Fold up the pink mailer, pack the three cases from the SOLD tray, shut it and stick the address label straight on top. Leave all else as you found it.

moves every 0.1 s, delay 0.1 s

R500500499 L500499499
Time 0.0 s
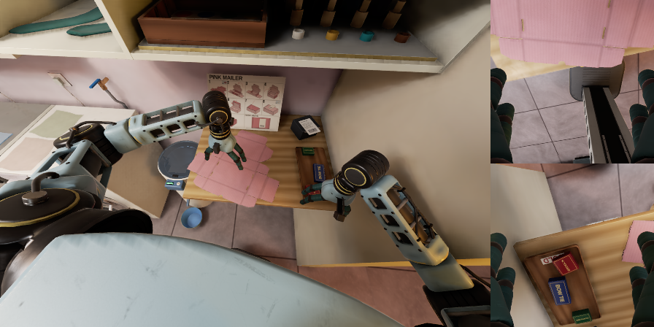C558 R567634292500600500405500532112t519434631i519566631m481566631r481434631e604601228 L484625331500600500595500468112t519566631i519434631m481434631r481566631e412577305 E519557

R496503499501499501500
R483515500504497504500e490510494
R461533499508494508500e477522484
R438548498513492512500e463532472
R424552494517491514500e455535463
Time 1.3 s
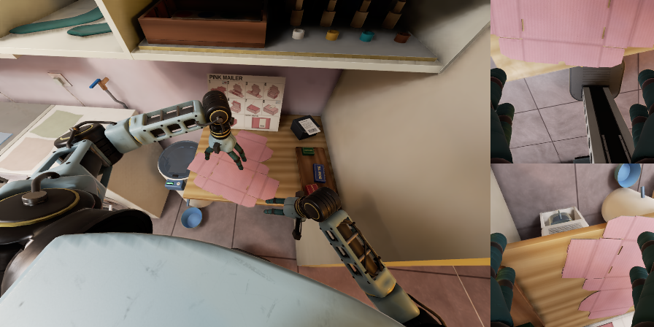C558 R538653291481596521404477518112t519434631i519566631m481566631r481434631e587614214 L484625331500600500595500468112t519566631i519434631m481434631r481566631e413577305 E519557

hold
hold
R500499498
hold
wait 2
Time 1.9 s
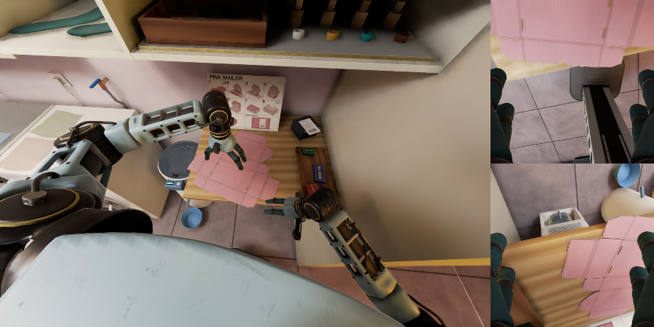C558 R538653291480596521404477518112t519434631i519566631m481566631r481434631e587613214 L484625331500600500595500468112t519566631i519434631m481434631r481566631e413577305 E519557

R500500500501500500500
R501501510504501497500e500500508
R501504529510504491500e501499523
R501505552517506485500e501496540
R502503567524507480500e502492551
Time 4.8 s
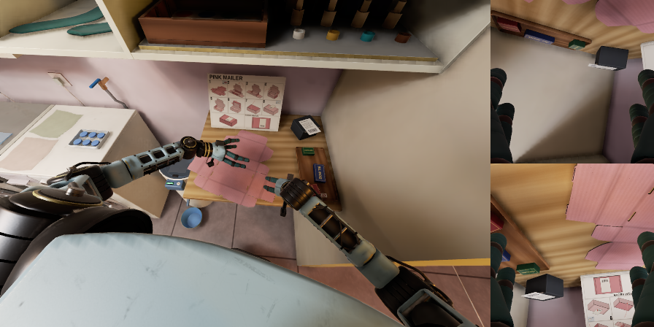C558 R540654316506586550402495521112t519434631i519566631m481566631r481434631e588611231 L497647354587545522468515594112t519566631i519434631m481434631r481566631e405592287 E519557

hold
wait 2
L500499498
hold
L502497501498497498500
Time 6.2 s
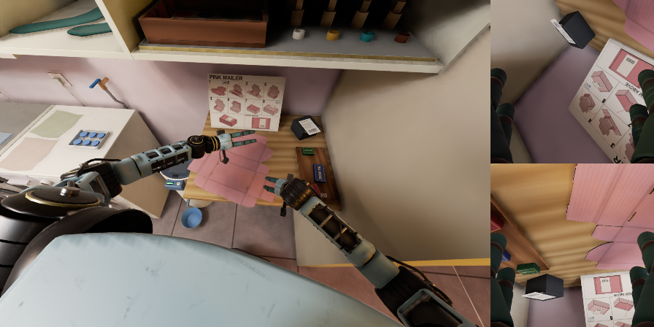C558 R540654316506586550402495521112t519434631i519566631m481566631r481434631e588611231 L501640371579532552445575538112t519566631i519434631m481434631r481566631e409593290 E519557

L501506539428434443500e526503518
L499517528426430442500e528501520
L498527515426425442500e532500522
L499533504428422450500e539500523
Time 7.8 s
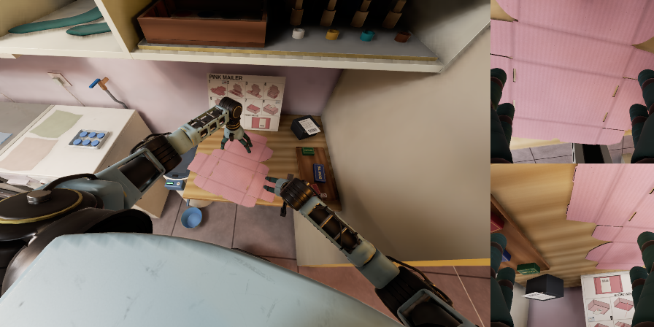C558 R540653316506586550402495521112t519434631i519566631m481566631r481434631e587611231 L492656370505600499598495479112t519566631i519434631m481434631r481566631e444590308 E519557

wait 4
L500498498
hold
hold
hold
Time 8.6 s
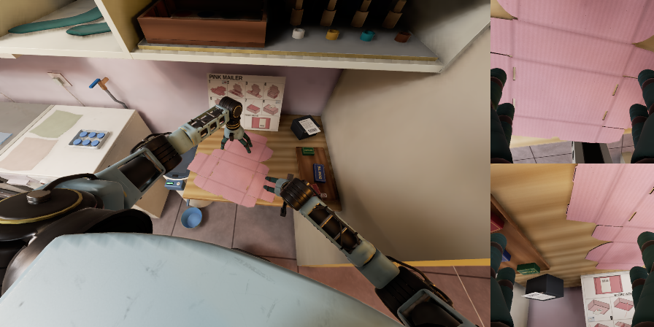C558 R540653316506586550402495521112t519434631i519566631m481566631r481434631e587611231 L492656369505600499598495479112t519566631i519434631m481434631r481566631e444590308 E519557

hold
R500503499e499503502 L500503498e503503500
R500511499e499510502 L500511498e503511500
R500521499e499519501 L500521498e503519500
R500529499e499526501 L500529498e504525500
R500533499e499529501 L500532499e504528500
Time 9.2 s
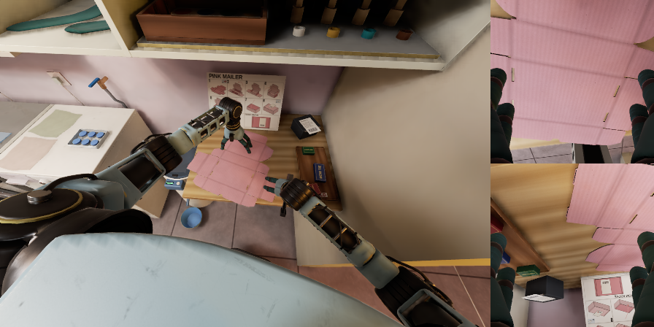C558 R540654316506586550402495521112t519434631i519566631m481566631r481434631e587611231 L492656369505600499598495479112t519566631i519434631m481434631r481566631e445590308 E519557

R500532499e499529501 L500532499e504529500
R500527498e500529501 L500527499e502528501
R500518498e500524502 L500518498e500523501
hold
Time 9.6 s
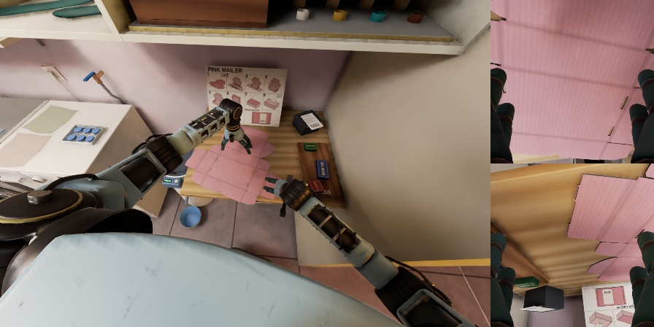C558 R540655316506586550402495521112t519434631i519566631m481566631r481434631e587611231 L492657369505600499598495479112t519566631i519434631m481434631r481566631e445591308 E519557

hold
hold
hold
hold
B499504498
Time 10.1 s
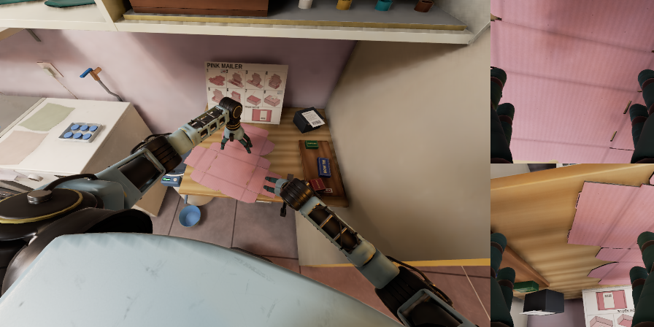C558 R540654316506586550402495521112t519434631i519566631m481566631r481434631e587611231 L492656369505600499598495479112t519566631i519434631m481434631r481566631e444590308 E519557

B498514493
B496527486
B495539480
B493549475
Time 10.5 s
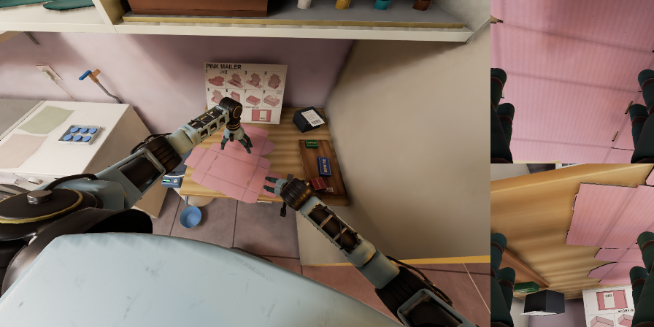C558 R539654316505586550402494521112t519434631i519566631m481566631r481434631e585611232 L491656369505600499598495479112t519566631i519434631m481434631r481566631e442590308 E519557

L495500500 B493557472
B492561470
B492561469
B492558470
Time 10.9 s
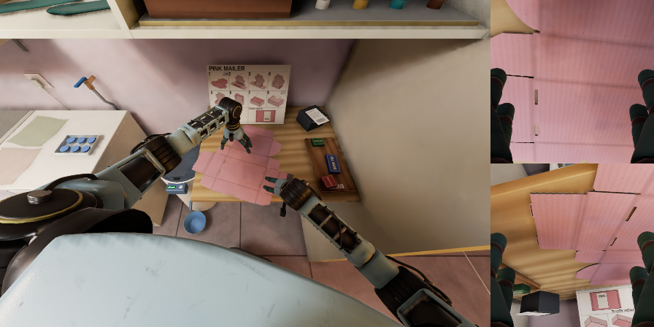C558 R540654316506586550402495521112t519434631i519566631m481566631r481434631e588611232 L492656369505600499598495479112t519566631i519434631m481434631r481566631e445590308 E519557

R501500499 B494553473
B495545478
B496534483
B497521489
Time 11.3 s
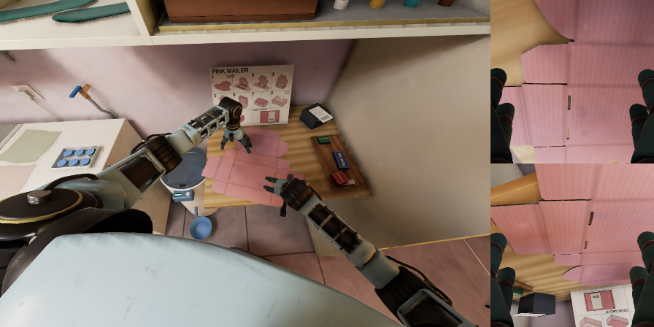C558 R540654316506586550402495521112t519434631i519566631m481566631r481434631e589611231 L492656369506600499598494479112t519566631i519434631m481434631r481566631e446590308 E519557

B498509495
hold
hold
hold
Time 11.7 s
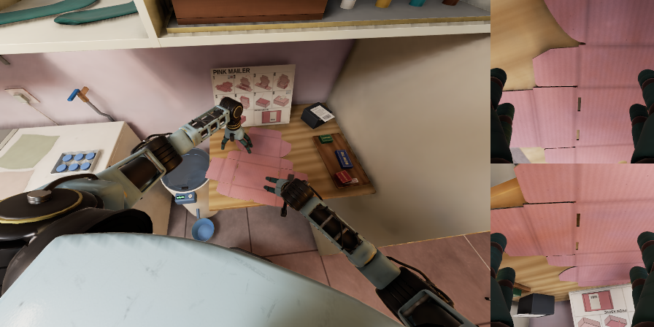C558 R541654316506586550402495521112t519434631i519566631m481566631r481434631e589610231 L493656369505600499598495479112t519566631i519434631m481434631r481566631e446590308 E519557

hold
hold
L499499499 E490500
E467501
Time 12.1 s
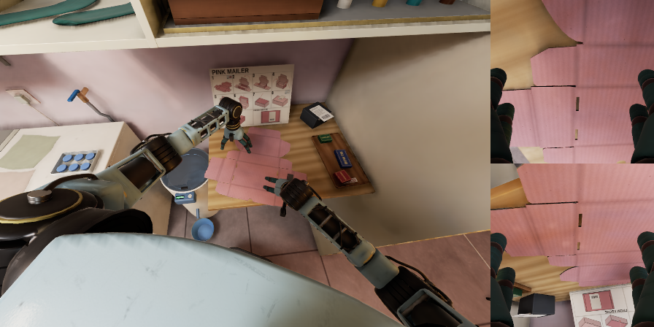C558 R540654316506586550402495521112t519434631i519566631m481566631r481434631e587611231 L492656369505600499598495479112t519566631i519434631m481434631r481566631e445590308 E519557

E441502
E427502
E435502
hold
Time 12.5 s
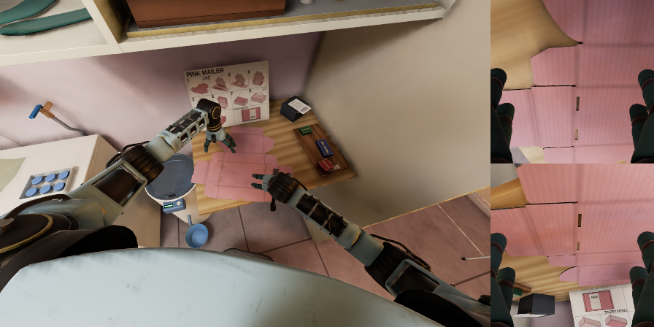C558 R527654320499586550400495507112t519434631i519566631m481566631r481434631e586610243 L473656367505600500600495492112t519566631i519434631m481434631r481566631e434590299 E511558

hold
hold
hold
hold
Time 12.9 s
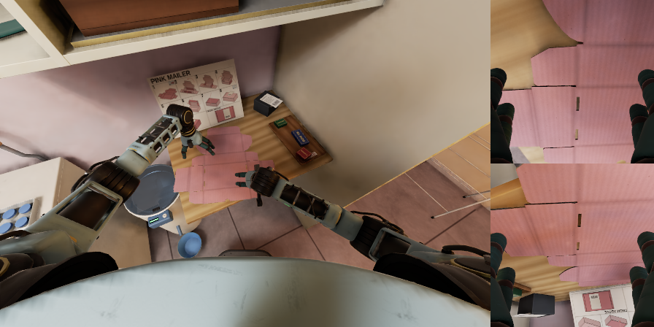C558 R510654323490586549401495489112t519434631i519566631m481566631r481434631e582610258 L448656359505600501599495511112t519566631i519434631m481434631r481566631e423590286 E500558

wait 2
R500511500 L500512499500500501500
R500522500 L500524500500500502500
R499532501 L500535501
R499534501 L500537501500500503500
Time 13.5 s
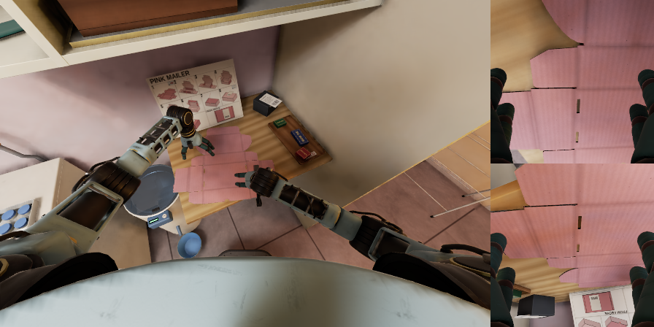C558 R510656324490586549401495489112t519434631i519566631m481566631r481434631e582611258 L448658359505600500599495511112t519566631i519434631m481434631r481566631e424590286 E500558

R500526500 L500528500
L500516499
hold
hold
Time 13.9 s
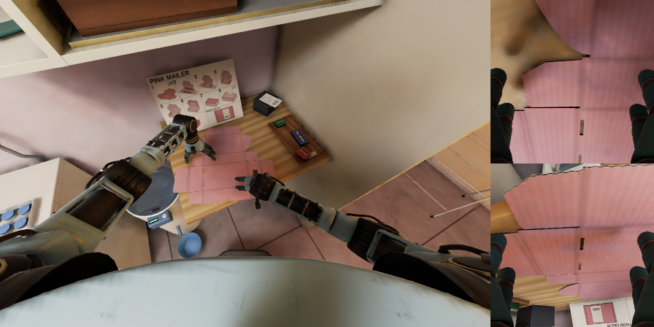C558 R510664324490587549401495489112t519434631i519566631m481566631r481434631e580612257 L447668360503600500599497511112t519566631i519434631m481434631r481566631e430591288 E500558

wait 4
R500499500
hold
hold
hold
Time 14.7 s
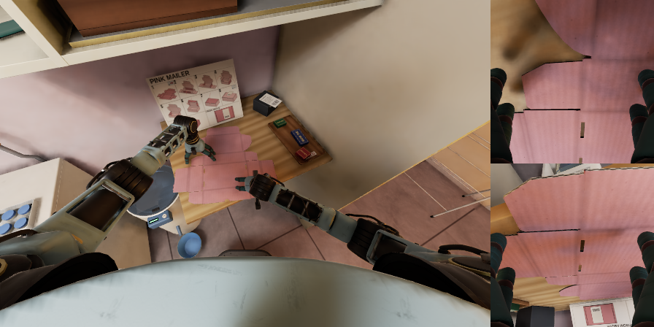C558 R510665324490586549401495489112t519434631i519566631m481566631r481434631e580612257 L447669360502600500599498511112t519566631i519434631m481434631r481566631e430591288 E500558

L500500499
R501502499 L500502499
R501504499 L501504499
R501506499 L501506498
R500507499 L501506498
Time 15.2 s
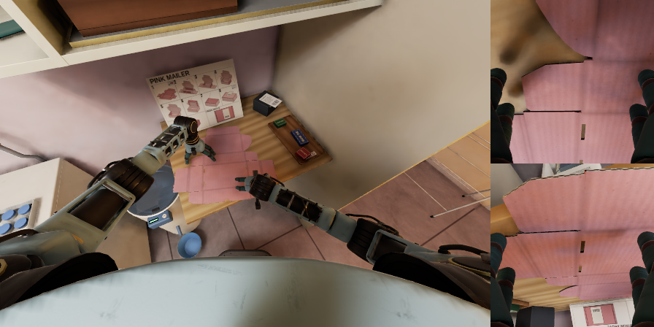C558 R510666324490586549401495489112t519434631i519566631m481566631r481434631e580612257 L447669360502600500599498511112t519566631i519434631m481434631r481566631e431591288 E500558

R500507499 L500507498
R500507499 L500507498
R500507499 L500507499
R500507499 L500507498
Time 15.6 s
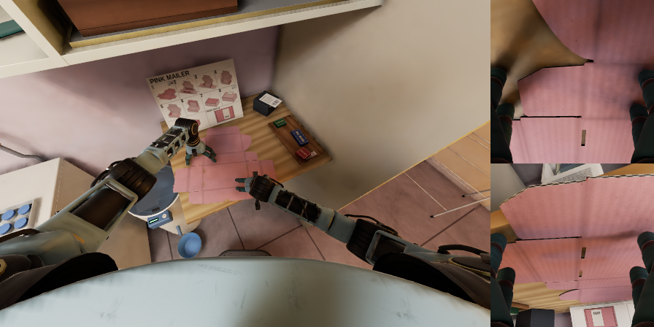C558 R510668324490586549401495489112t519434631i519566631m481566631r481434631e580612257 L447672360502600500599498511112t519566631i519434631m481434631r481566631e432590288 E500558

R500498499 L500499498
R500496500
L500498499
hold
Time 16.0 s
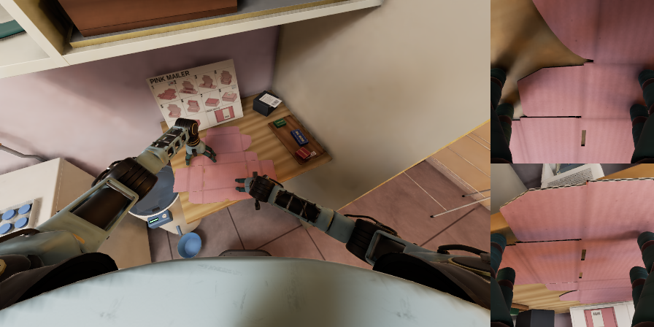C558 R510668325490586549401495489112t518434631i519566631m481566631r481434631e580612257 L447672360502600500599498511112t519566631i519434631m481433631r481566631e433590289 E500558

hold
hold
R496501502 L505499495500500498500
R494503505 L509498491500499497500
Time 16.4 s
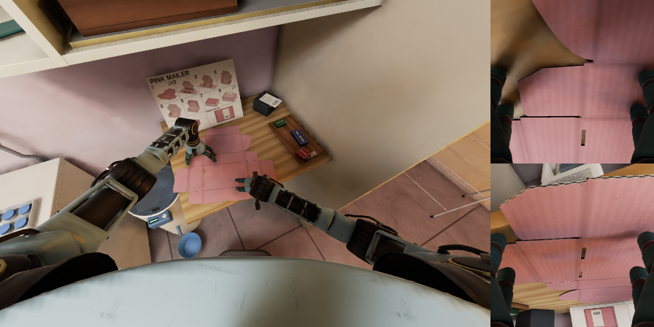C558 R510668325490586549401495489112t518434631i519566631m481566631r481434631e580612257 L447671360502600500599498511112t519566631i519434631m481434631r481566631e433590289 E500558

R500503505500496500500 L512498483501495497500
R510502503500492500500 L513499475501491498500
R519500501501488500500 L514499470500488499500
R525500500500486500500 L515499467500486499500
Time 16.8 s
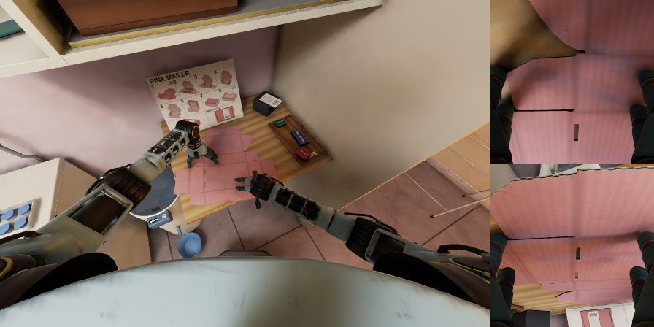C558 R510669326488587549401495485112t518434631i519566631m481566631r481434631e580612258 L451671355505600501599495516112t519566631i519434631m481433631r481566631e429594284 E500558

R527500501500485500500 L515499466500485499500
R527500501500485500500 L514500466500485499500m500502501
R526499501500485500500 L514500467499485500500
R524498498501486500500 L513499469499486500500
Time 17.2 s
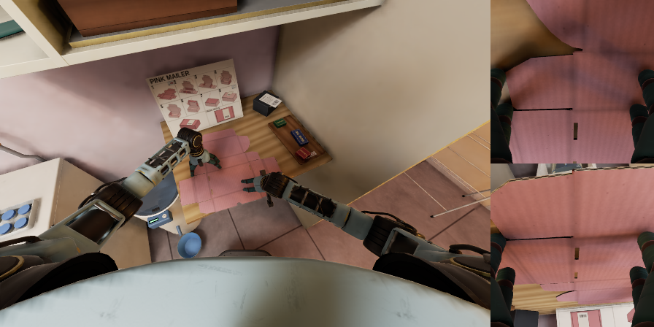C558 R518669326481586546405495469112t518433631i519566631m481566631r481434631e589608258 L455671346505600503595495531112t519566631i519433631m481433631r481566631e422600277 E500558

R520491488503490501500 L508494477499489500500i500501501
R515485473506494502500 L503489488i500501500m500502501
R505486451512498503500 L504489498
R496492431517500505500 L508492504499499501500m500500499
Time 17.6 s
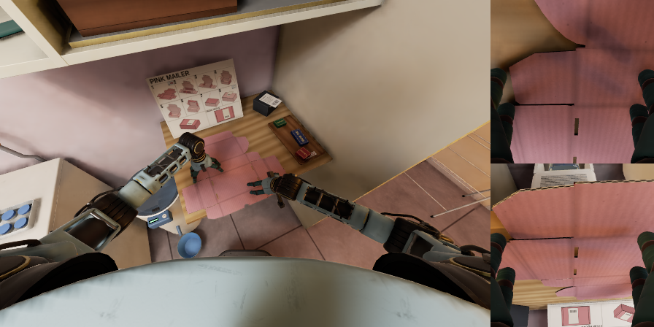C558 R523666322475585547409495459112t518434631i519566631m481566631r481434631e598604255 L457669339504600502591495541112t519566631i519434631m481435632r481566631e419603271 E500558

R489500418522500506500 L513496507m500499499
R484508416524501508500 L515498509499500502500i500499500
R479525432524501509500 L517500510m500499500e517494515
R474543452523500509500 L517501510500500502500
